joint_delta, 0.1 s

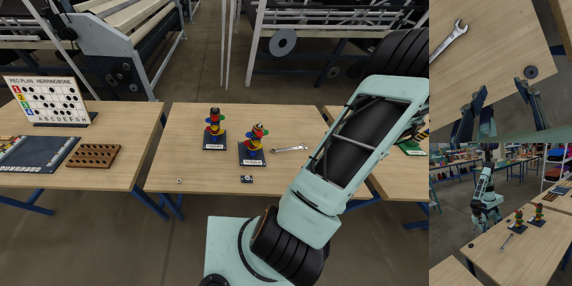R joints 31 40 -29 99 24 49 -59, 340 -404 954, -1 1 -100, -21 -98 -1, 74. Torso joints 412. Base. Camera -4 139 1542, 62 3 -78, 5 -100 0

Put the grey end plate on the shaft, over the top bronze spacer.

R570556514433516505466500 B500500500
